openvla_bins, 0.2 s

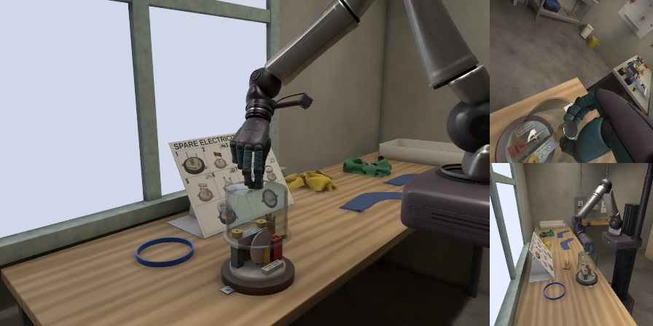R 26 38 806, -1 98 21, -31 20 -93, 23, tips 15 27 124, 24 65 125, 6 65 125, -10 43 56, -22 41 51. Base. Camera 439, -2 -98 -21

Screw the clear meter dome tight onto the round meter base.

129 146 132 128 128 128 22 128 128 128 128 128 128 128 128 128 128 128 128 128 128 128 128 128 128
